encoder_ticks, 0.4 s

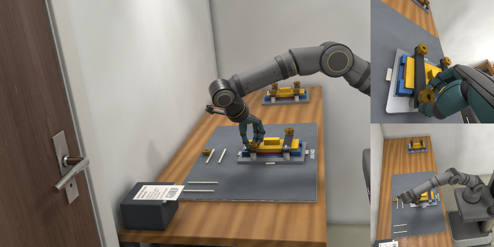R joints -13 44 4 62 -23 105 145, 498 45 835, 0 0 -100, -62 -78 0, 22, tips 12 22 105, 21 56 106, 5 56 105. Torso joints 389. Base. Camera 285 1287 1338, 30 -90 -31, -95 -27 -14
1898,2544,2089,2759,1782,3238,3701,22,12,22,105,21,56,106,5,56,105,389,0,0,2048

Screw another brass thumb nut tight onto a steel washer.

1890,2507,2098,2822,1735,3181,3631,24,12,21,105,21,57,106,5,57,105,389,0,0,2048
